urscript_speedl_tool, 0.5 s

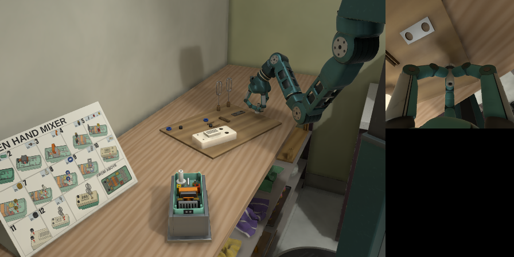R 288 651 1480, 0 100 0, 96 0 -29, 8, tips 0 -12 136, 12 7 136, -10 6 136. Base. Camera 702, -1 45 89, 100 1 0

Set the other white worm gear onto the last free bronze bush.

speedl(in_tool([-0.012, -0.009, -0.052, 0.00, 0.00, -0.03]), a=5)
rq_move(229)
set_thumb([0.000, 0.000, 0.000])
set_index([0.000, 0.000, 0.000])
set_middle([0.000, 0.000, 0.000])
set_base([0.000, 0.000, 0.000])
